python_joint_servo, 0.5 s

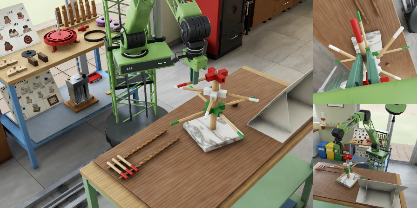R joints -4 35 77 0 68 84, 932 57 1138, 0 -1 -100, -99 -17 0, 11. Torso joints 588. Base. Camera 2152 -426 1972, -79 21 -58, 28 96 -4
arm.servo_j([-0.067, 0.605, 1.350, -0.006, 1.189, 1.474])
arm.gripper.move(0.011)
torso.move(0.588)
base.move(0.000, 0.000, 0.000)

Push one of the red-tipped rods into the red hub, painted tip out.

arm.servo_j([-0.081, 0.604, 1.350, -0.006, 1.189, 1.488])
arm.gripper.move(0.000)
